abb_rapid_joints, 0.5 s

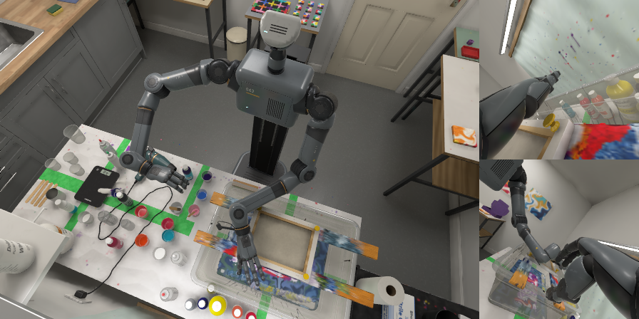R joints 41 70 -59 77 -15 71 72, 539 -203 365, 0 63 -77, 1 77 63, 55, tips 17 11 124, 27 82 125, 6 83 125, -16 82 121. L joints 33 13 -41 68 -34 -79 91, 697 178 236, 35 31 -88, -66 -59 -47, 29, tips 60 -103 74, 33 -143 97, 6 -153 101, -22 -144 97. Torso joints 801. Base. Camera 804 178 1365, -42 -18 -89, -41 91 1
T_ROB_R: MoveAbsJ [40.6,70.4,-59.0,77.4,-15.5,71.5,71.8], vmax, fine, tool0;
T_ROB_R: g_MoveTo 54.7;
T_ROB_R: Set_thumb [16.6,11.1,123.7];
T_ROB_R: Set_index [26.7,82.0,125.1];
T_ROB_R: Set_middle [5.6,82.6,124.9];
T_ROB_R: Set_ring [-15.7,82.0,121.1];
T_ROB_L: MoveAbsJ [33.1,13.4,-40.6,67.7,-34.0,-79.4,91.0], vmax, fine, tool0;
T_ROB_L: g_MoveTo 28.7;
T_ROB_L: Set_thumb [60.0,-102.7,73.7];
T_ROB_L: Set_index [33.3,-142.7,97.0];
T_ROB_L: Set_middle [5.6,-153.1,101.2];
T_ROB_L: Set_ring [-21.9,-144.3,97.2];
Set_torso [801.2];
Set_base [0.0,0.0,0.0];

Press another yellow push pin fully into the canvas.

T_ROB_R: MoveAbsJ [40.5,70.1,-59.1,76.9,-15.4,71.8,71.6], vmax, fine, tool0;
T_ROB_R: Set_thumb [16.5,10.6,123.6];
T_ROB_R: Set_index [26.4,81.9,125.0];
T_ROB_R: Set_middle [5.6,82.8,124.8];
T_ROB_L: MoveAbsJ [35.0,11.9,-41.7,64.8,-33.6,-81.5,93.0], vmax, fine, tool0;
T_ROB_L: g_MoveTo 28.0;
T_ROB_L: Set_thumb [59.9,-103.1,73.8];
T_ROB_L: Set_index [33.3,-143.0,97.0];
T_ROB_L: Set_ring [-22.0,-144.7,96.6];
Set_torso [802.2];
